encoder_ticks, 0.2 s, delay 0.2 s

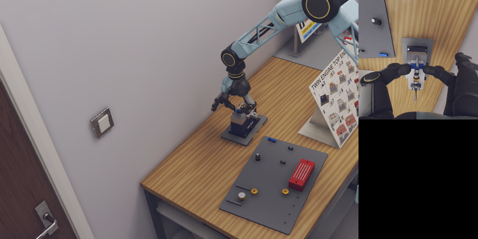R joints 4 45 6 91 -5 43 -4, 799 6 140, 2 2 -100, 99 13 2, 26, tips 0 -29 158, 30 98 176, 0 21 160, -30 94 177. Torso joints 557. Camera -174 1180 1424, 58 -50 -65, -73 -66 -14
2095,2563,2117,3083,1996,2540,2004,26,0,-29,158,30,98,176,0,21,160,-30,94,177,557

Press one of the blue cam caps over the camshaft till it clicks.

2095,2562,2117,3083,1996,2540,2004,11,0,-23,156,30,98,176,0,11,157,-30,94,177,556
